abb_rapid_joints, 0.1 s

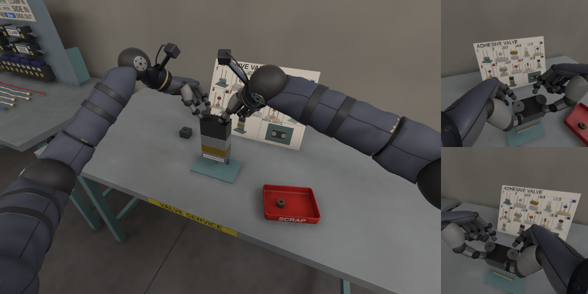R joints 92 5 -81 74 -123 61 -86, 646 156 225, 6 57 -82, 99 -11 0, 21, tips 17 21 125, 16 72 126, 6 43 74, -10 40 66, -22 39 60. L joints 64 41 -33 80 78 -77 29, 655 226 224, -7 -57 -82, -99 11 0, 20, tips 13 -22 124, 15 -72 126, 6 -44 74, -10 -40 66, -22 -39 59. Torso joints 613. Base. Head 16 39. Camera 133 25 536, 75 21 -63, 28 -96 0
T_ROB_R: MoveAbsJ [91.9,5.2,-81.3,74.2,-123.0,61.1,-86.2], vmax, fine, tool0;
T_ROB_R: g_MoveTo 21.2;
T_ROB_R: Set_thumb [17.1,21.5,124.9];
T_ROB_R: Set_index [15.6,72.1,125.5];
T_ROB_R: Set_middle [6.4,43.2,74.1];
T_ROB_R: Set_ring [-9.9,40.0,65.7];
T_ROB_R: Set_little [-21.6,38.8,59.6];
T_ROB_L: MoveAbsJ [64.3,41.0,-32.6,80.0,77.6,-76.9,28.9], vmax, fine, tool0;
T_ROB_L: g_MoveTo 20.5;
T_ROB_L: Set_thumb [13.2,-22.4,124.2];
T_ROB_L: Set_index [15.4,-72.2,125.7];
T_ROB_L: Set_middle [6.1,-43.7,74.1];
T_ROB_L: Set_ring [-9.5,-40.3,65.8];
T_ROB_L: Set_little [-21.6,-39.3,59.2];
Set_torso [613.2];
Set_base [0.0,0.0,0.0];
Set_head [16.1,39.0];

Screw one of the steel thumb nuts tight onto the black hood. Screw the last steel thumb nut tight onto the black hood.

T_ROB_R: MoveAbsJ [91.9,5.5,-81.4,74.7,-123.2,61.3,-85.7], vmax, fine, tool0;
T_ROB_R: g_MoveTo 20.7;
T_ROB_R: Set_thumb [17.7,21.9,124.8];
T_ROB_R: Set_index [15.5,72.3,125.6];
T_ROB_R: Set_middle [6.3,43.4,73.6];
T_ROB_R: Set_ring [-9.9,40.1,65.8];
T_ROB_R: Set_little [-20.9,39.5,58.7];
T_ROB_L: MoveAbsJ [64.3,41.0,-32.6,80.1,77.7,-76.9,28.9], vmax, fine, tool0;
T_ROB_L: g_MoveTo 19.1;
T_ROB_L: Set_thumb [13.0,-23.2,124.2];
T_ROB_L: Set_index [15.0,-71.5,125.4];
T_ROB_L: Set_middle [5.8,-44.0,73.6];
T_ROB_L: Set_little [-21.1,-39.4,59.2];
Set_base [0.1,0.0,0.1];
